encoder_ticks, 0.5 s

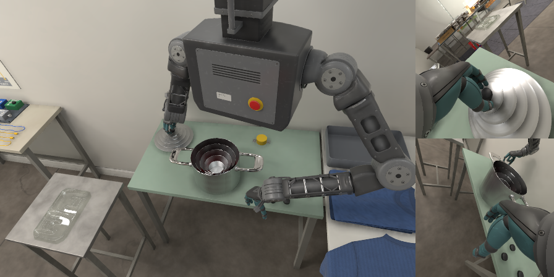R joints -17 48 -105 115 -53 -57 58, -142 -95 151, -7 -15 -99, 46 87 -17, 79, tips 15 0 124, 21 93 125, 4 94 126, -12 94 122. L joints -8 17 30 71 -1 -104 146, 183 566 82, 0 0 -100, 100 -1 0, 41, tips 15 -19 124, 24 -75 126, 6 -75 125, -10 -40 66. Torso joints 622. Base. Camera -692 -292 1171, 58 40 -71, 47 -87 -11
1858,2590,857,3354,1449,1400,2708,79,15,0,124,21,93,125,4,94,126,-12,94,122,1954,2239,2385,2857,2037,869,3706,41,15,-19,124,24,-75,126,6,-75,125,-10,-40,66,622,0,0,2048

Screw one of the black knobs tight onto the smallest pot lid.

1858,2590,857,3354,1449,1400,2708,79,15,0,124,21,93,125,4,94,126,-12,94,122,1951,2238,2385,2862,2037,866,3706,10,17,-46,118,23,-56,123,6,-57,122,-10,-40,64,622,0,0,2048
